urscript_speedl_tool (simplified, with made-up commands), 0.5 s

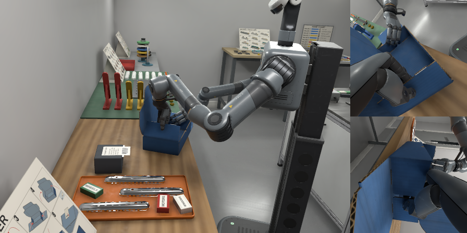R 26 652 1540, -85 52 -5, -7 -20 -98, 0, tips 17 41 122, 25 60 122, 6 56 125, -14 59 121. L -23 570 1285, -6 97 -23, -24 -24 -94, 0, tips 16 -33 122, 24 -48 124, 6 -49 123, -13 -49 121. Base. Camera 693, 2 37 93, 100 -5 0

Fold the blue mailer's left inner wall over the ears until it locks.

right: speedl(in_tool([0.000, 0.000, 0.000, 0.00, 0.00, 0.00]), a=5)
right: rq_move(255)
right: set_thumb([0.000, 0.000, 0.000])
right: set_index([0.000, 0.000, 0.000])
right: set_middle([0.000, 0.000, 0.000])
right: set_ring([0.000, 0.000, 0.000])
left: speedl(in_tool([0.001, 0.000, -0.002, 0.00, 0.00, 0.00]), a=5)
left: rq_move(226)
left: set_thumb([-0.001, 0.023, 0.002])
left: set_index([0.001, -0.019, 0.003])
left: set_middle([0.000, -0.021, 0.002])
left: set_ring([-0.001, -0.018, 0.000])
set_base([0.000, 0.000, 0.000])
